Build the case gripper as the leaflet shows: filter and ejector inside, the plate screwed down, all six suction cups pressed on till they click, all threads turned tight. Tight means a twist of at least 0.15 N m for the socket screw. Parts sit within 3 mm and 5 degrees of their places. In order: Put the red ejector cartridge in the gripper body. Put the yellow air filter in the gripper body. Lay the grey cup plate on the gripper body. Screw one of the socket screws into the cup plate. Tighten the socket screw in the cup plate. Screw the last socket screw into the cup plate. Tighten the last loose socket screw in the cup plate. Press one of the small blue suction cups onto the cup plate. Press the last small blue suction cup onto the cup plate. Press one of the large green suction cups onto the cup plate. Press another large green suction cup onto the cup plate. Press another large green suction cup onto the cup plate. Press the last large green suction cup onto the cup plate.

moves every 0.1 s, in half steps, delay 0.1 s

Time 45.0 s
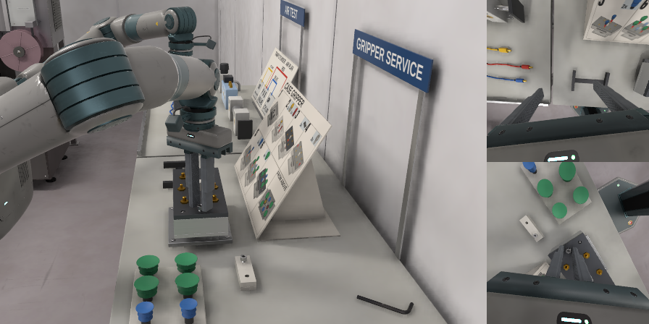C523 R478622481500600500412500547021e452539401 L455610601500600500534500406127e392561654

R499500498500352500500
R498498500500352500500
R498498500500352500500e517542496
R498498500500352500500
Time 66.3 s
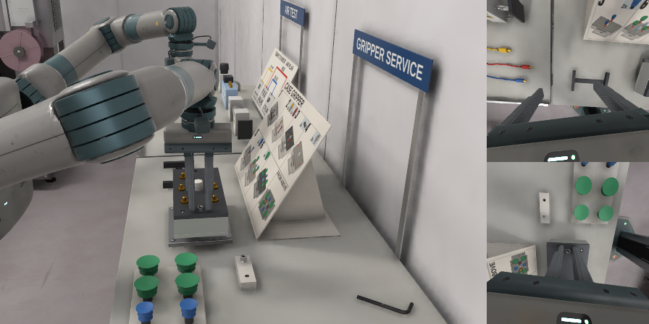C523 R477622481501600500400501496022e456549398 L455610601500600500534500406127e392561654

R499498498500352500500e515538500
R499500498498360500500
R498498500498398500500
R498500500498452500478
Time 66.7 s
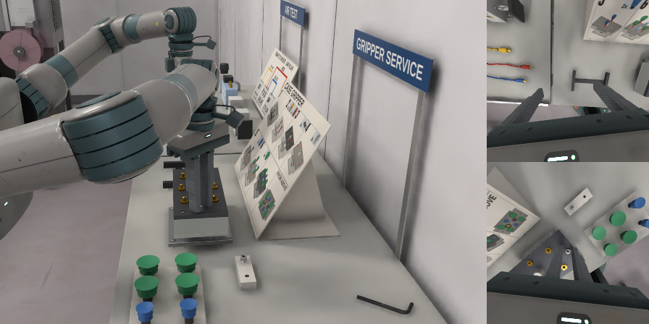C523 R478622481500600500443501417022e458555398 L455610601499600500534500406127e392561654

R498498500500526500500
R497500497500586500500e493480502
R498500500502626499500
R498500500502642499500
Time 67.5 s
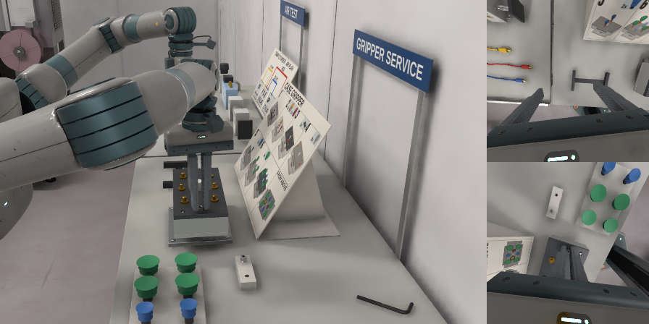C523 R477622481500600500402500480010e456549399 L455610601500600500534500406127e392561654

R500500500500648498500
R500500500500648498500
R500500500500648498500e482456514
R500500500500648498500
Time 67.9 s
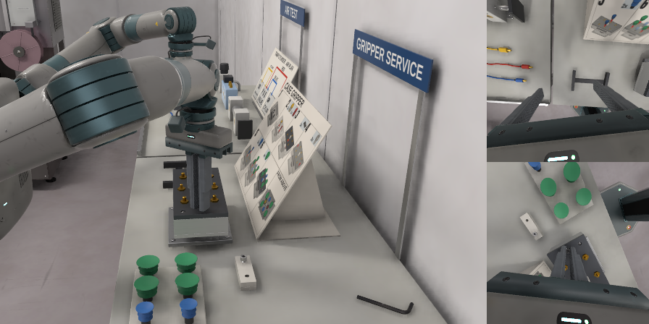C523 R477622481500600500419500559010e453543400 L455610601500600500534500406127e392561654

R500500498500650498500
R502500499500650498500e478452521
R502500499500648498500
R502500499500648498500
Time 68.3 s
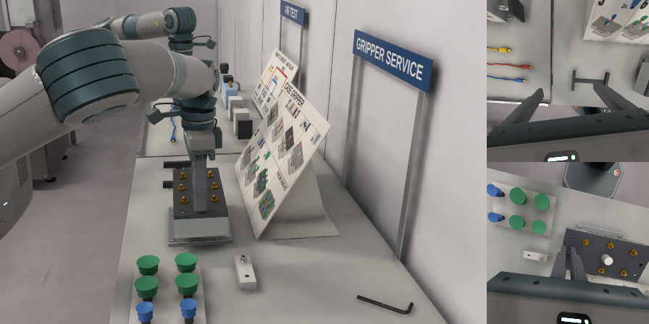C523 R477622481500600500480500598010e450535402 L455610601500600500534500406127e392561654

R502500499500648498500e474446531
R500500498500650498500
R500498498500650500500
R499498498500650500500
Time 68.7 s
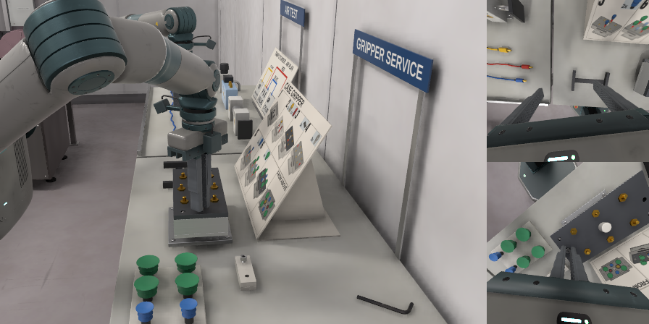C523 R477622481500600500567500575012e446527407 L455610601499600500534500406127e392561654

R498498500500650500500
R500498498500642498500e464446551
R500498498500602498500
hold
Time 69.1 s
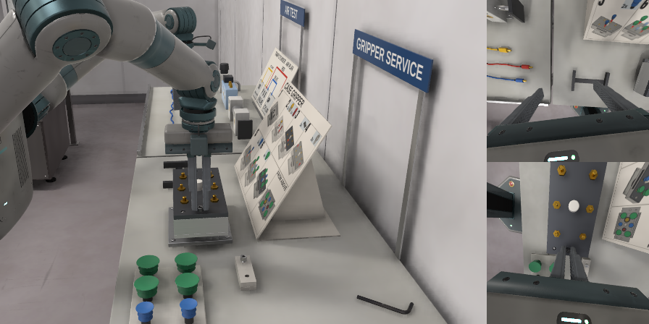C523 R477623481500600500600500501011e440518413 L455610601499600500534500406127e392561654

hold
hold
hold
R500498498500502500500
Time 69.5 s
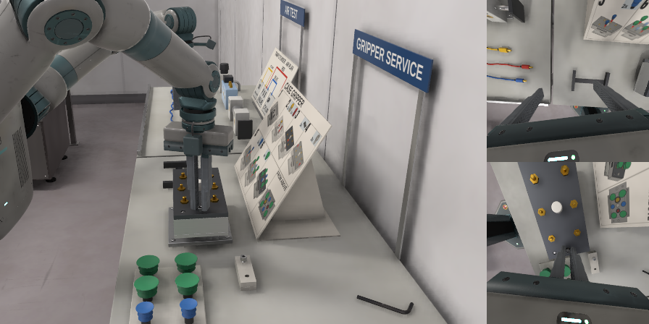C523 R477623481500600500597500476012e438515416 L455610601499600500534500406127e392561654

hold
hold
hold
R499498498
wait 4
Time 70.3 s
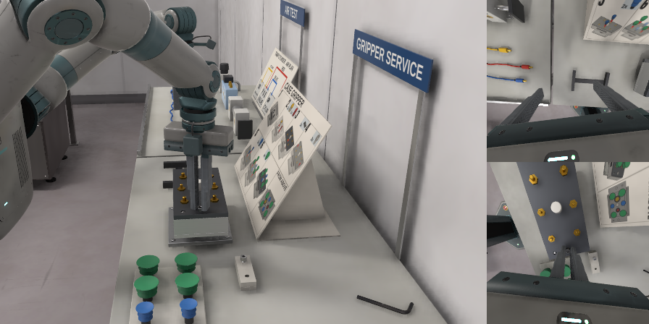C523 R477623481500600500597500475012e438515416 L455610601499600500534500406127e392561654

hold
hold
hold
R499498498500500500513
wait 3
R496496499
R499480498
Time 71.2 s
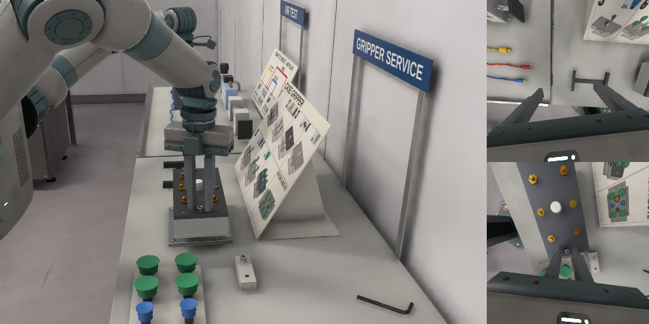C523 R477623481500600500597500475025e438515416 L455610601499600500534500406127e392561654

R501466496500488498500
R508464492500450498500
R512474485500408500500
R517482482500376500500
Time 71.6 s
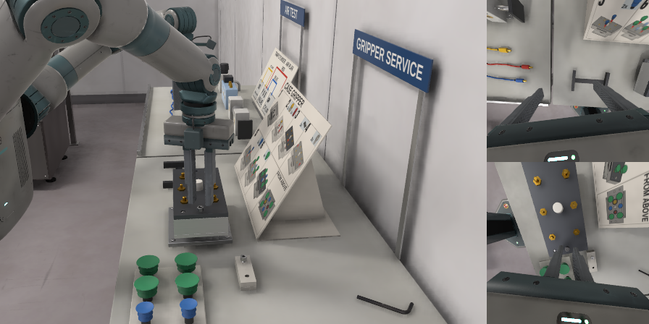C523 R478619481500600500598500479025e437514415 L455610601499600500534500406127e392561654

R522486479500364500500
R522486479500360500500
R522486479500358500500
R521488481500358500500e529556466
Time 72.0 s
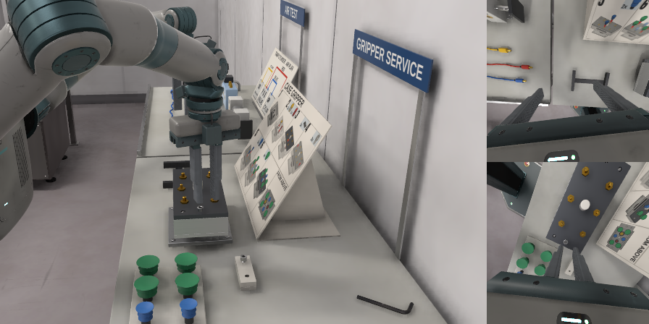C523 R481616478500600500590500543025e442523406 L455610601499600500534500406127e392561654

R522492479500358498500e526554469
R522500479500358498500e526554471
R524508477500358498500e527558474
R525514475498358500500
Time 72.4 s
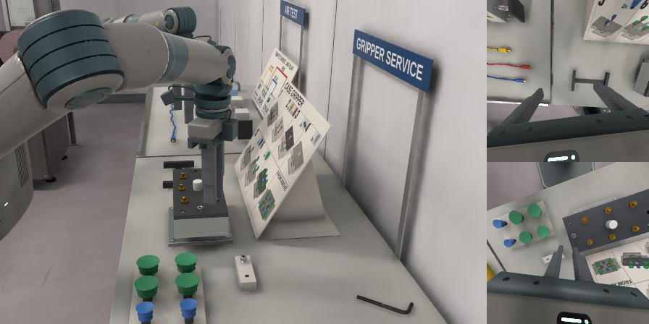C523 R485615475500600500531500595025e447532400 L455610601500600500534500406127e392561654

R525516475498358500500
R525516475500358500500
R526516478500358500500e521556481
R524520477500358500500e520552485
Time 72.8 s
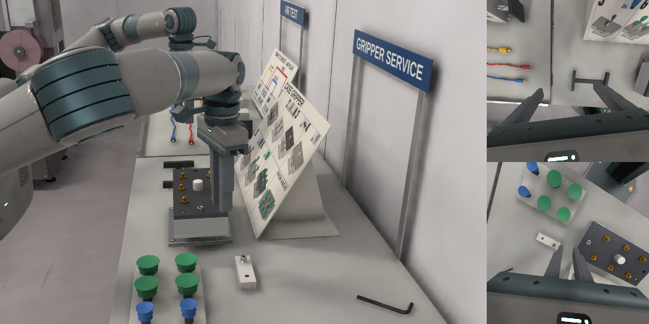C523 R489617471500600500445500584025e451542396 L455610601500600500534500406127e392561654

R524522479500358500500e518550486
R520524478500358500500e518552486
R519526482500358500500e516552487
R517528482500358500500e515550489
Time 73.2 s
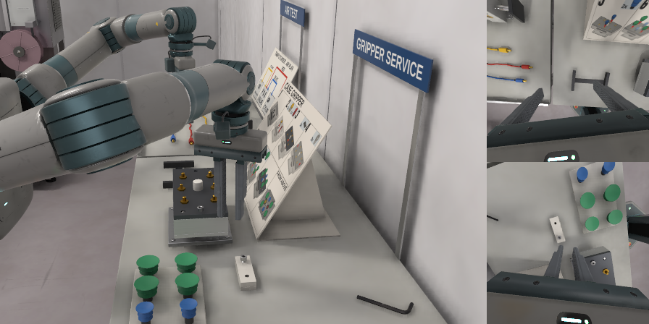C523 R494621468500600500402500519025e454550393 L455610601500600500534500406127e392561654

R519528482500358498500e513546491
R519528482500358498500
R519528482499358498500
R514526485498358500500
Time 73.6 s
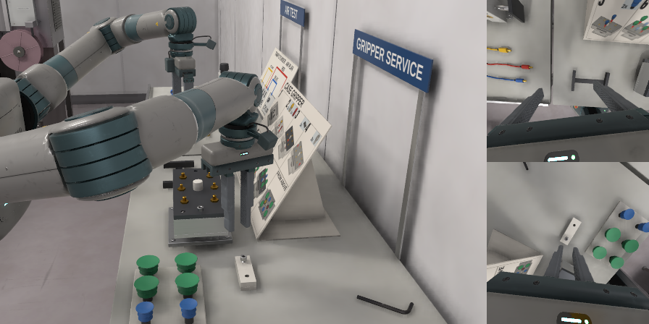C523 R497626465500600500418500442025e455558390 L455610601500600500534500406127e392561654

R509524490498358500500
R506520493500358500500e509534498
R501520494500358500500e507530498
R501518496500358500500e506526500
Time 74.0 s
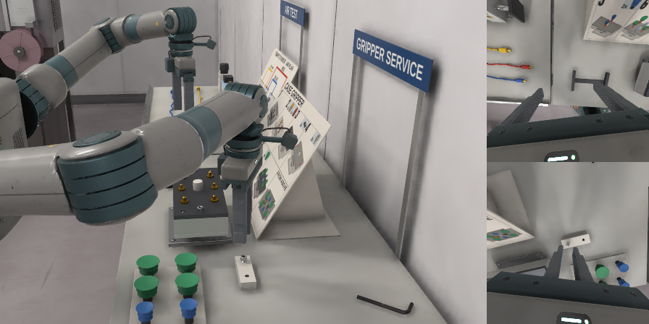C523 R499630464500600500485500401025e457565389 L455610601499600500534500406127e392561654

R501518496500368500500e506528500
R501518496500406500500
R501518496
R501512496500482498500
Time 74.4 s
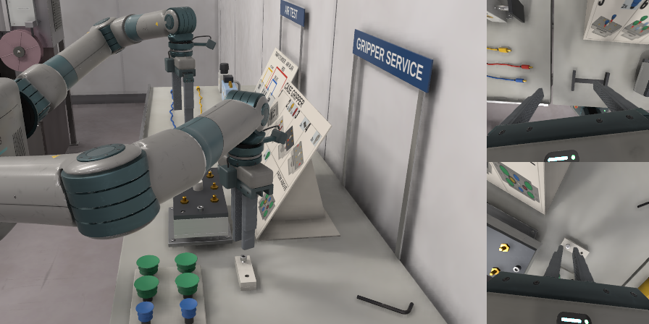C523 R500633463500600500555500417025e458569389 L455610601500600500534500406127e392561654

R499506498
hold
hold
hold
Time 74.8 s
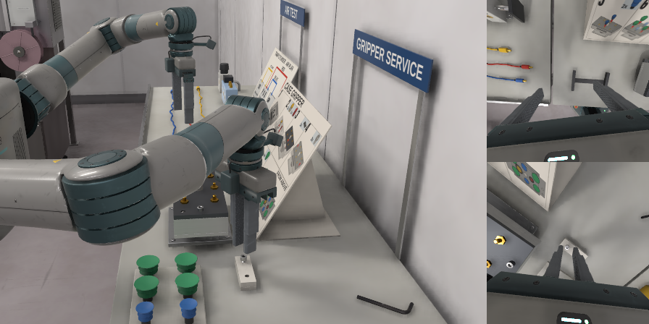C523 R500635463501600501562500421025e458570388 L455610601499600500534500406127e392561654

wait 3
R496514499
R494530500498500501500
R494540499
R496536499
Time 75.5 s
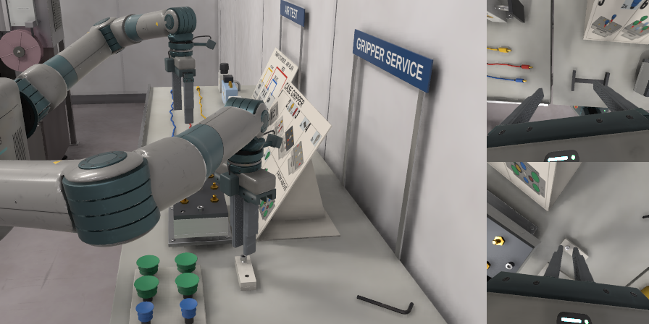C523 R500637463500600500561500421025e458571388 L455610601500600500534500406127e392561654

hold
R497510497
hold
hold
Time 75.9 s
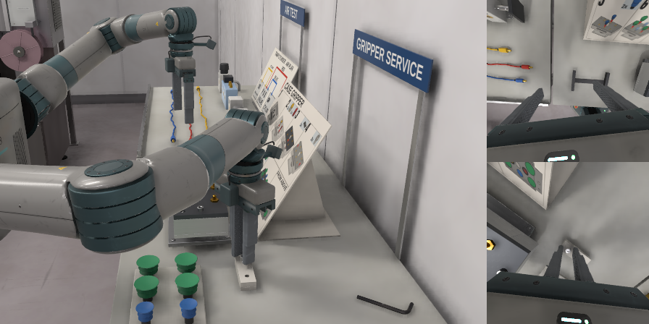C523 R499641463500600499561500421025e459573389 L455610601499600500534500406127e392561654

R498500500500500500475
hold
hold
hold
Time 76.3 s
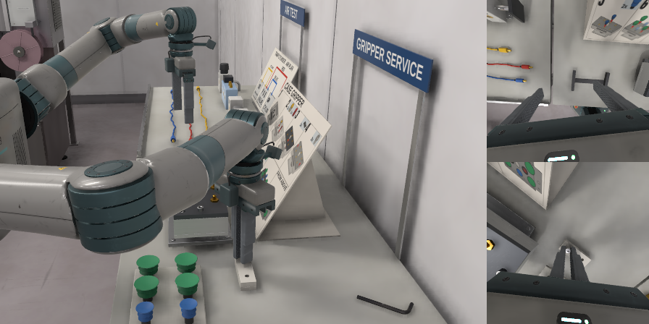C523 R499642463500600499561500421012e459574389 L455610601500600500534500406127e392561654

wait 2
R499468498
R499436498502498500500
R499394498
R496372499500496500500e491434512
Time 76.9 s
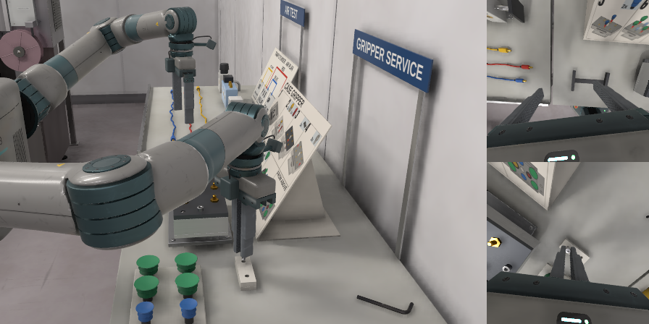C523 R500638463500600499562500421012e458572389 L455610601499600500534500406127e392561654

R491362512500494500500e494428525
R482370532500492500500e497426538
R469402566500492500500
R457440598500494500500
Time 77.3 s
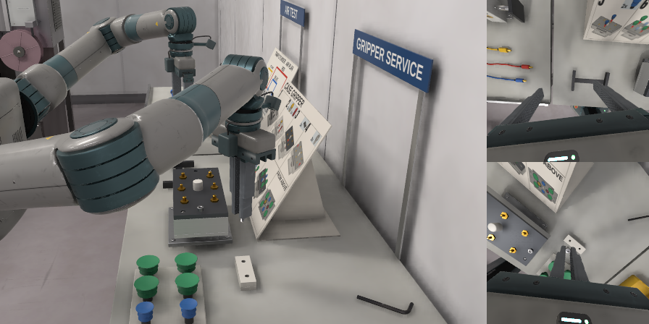C523 R498615466500600500564500423012e457561391 L455610601499600500534500406127e392561654

R447472619500494500500
R442490630500494500500
R440496631502494500500e525482599
R440498633502494499500e521482604
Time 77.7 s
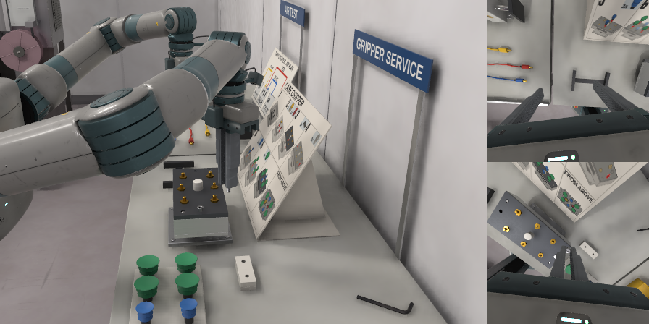C523 R491610482500600500567500425012e460555404 L455610601499600500534500406127e392561654

R440498631502494499500e518482610
R440500633502494499500e515488613
R440500631502494500500e511490618
R442502632502494500500e505490621
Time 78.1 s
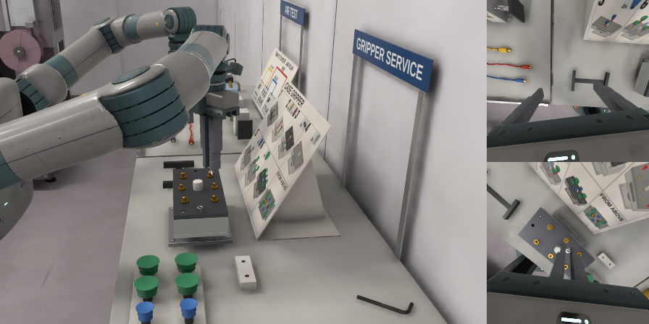C523 R481610507500600500569500428012e463551422 L455610601500600500534500406127e392561654

R443508626502494500500
R448516615
R461534583
R475544549
